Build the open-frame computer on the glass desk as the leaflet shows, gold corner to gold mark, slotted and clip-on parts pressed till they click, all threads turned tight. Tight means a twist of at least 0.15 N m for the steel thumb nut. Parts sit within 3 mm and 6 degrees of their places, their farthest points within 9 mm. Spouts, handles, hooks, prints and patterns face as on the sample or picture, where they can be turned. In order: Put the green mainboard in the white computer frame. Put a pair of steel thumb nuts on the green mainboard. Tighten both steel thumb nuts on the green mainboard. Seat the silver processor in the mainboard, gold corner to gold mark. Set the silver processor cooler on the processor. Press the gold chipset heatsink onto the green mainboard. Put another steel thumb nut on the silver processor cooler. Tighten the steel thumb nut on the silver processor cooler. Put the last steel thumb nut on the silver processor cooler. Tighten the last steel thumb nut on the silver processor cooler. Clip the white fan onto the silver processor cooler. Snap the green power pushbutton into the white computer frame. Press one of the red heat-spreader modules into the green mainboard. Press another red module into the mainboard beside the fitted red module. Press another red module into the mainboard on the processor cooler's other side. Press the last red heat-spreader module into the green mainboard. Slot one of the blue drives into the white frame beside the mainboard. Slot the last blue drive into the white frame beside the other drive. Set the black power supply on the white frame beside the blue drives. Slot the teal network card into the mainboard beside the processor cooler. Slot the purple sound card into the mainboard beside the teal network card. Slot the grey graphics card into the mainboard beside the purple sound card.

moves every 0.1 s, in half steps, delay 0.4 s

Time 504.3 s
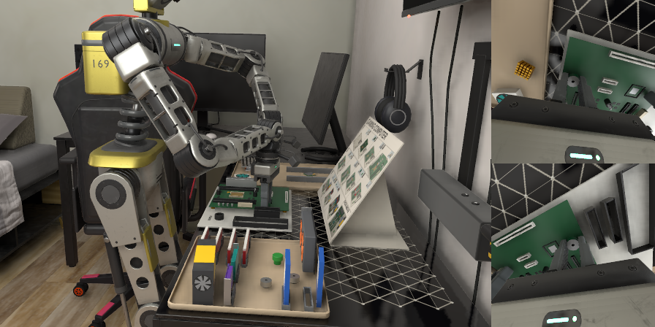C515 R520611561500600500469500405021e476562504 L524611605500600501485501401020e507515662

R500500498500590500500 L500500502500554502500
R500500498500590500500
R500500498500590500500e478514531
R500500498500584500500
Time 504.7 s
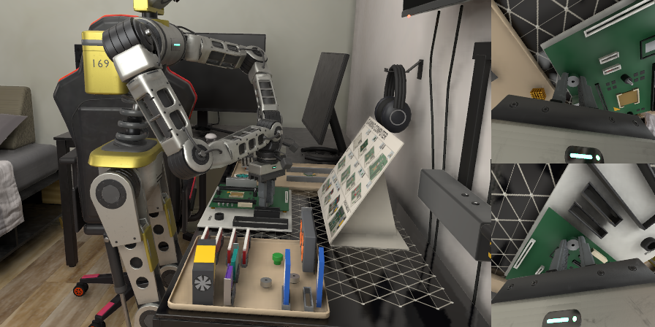C515 R520611561500600500427500432021e472565508 L524611605500600501427501432020e509512660

R500500498500552500500
R500500498500520500500
hold
hold
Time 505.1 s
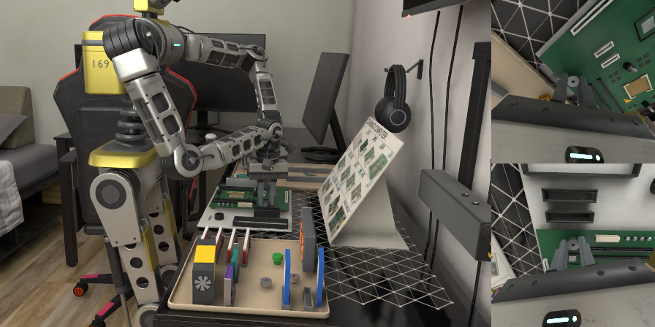C515 R520611561500600500400500492021e466568514 L524611605501600501417501444020e510511659

R500500498500514500500 L500500502500514502500
R500500498500528500500 L500500502500528502500
R500498498500530500500 L500500502500530502500
R500498498500524500510 L500500502500524502510
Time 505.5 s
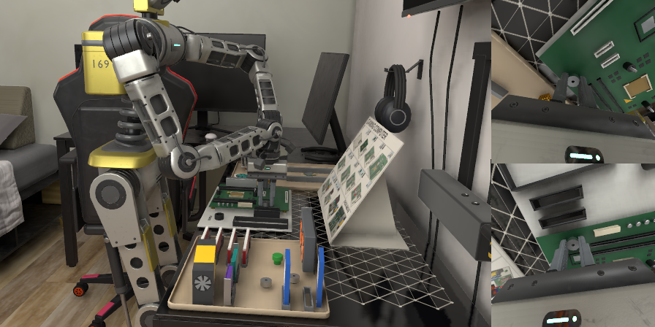C515 R520611561500600500400500509021e464569517 L524611605500600501417501444020e510511659

R500498498500512500508 L500500502500514502509
hold
R500500502500500500500
hold
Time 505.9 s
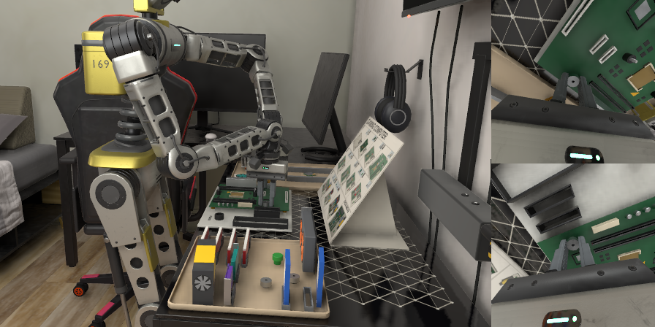C515 R520611561500600500404500527021e462570519 L524611605501600500408501460020e510510659

hold
hold
R500500500500452500500e518494477
R500500500500406500500 L500500500500492500500
R500500498500390500500 L500500498500454500500
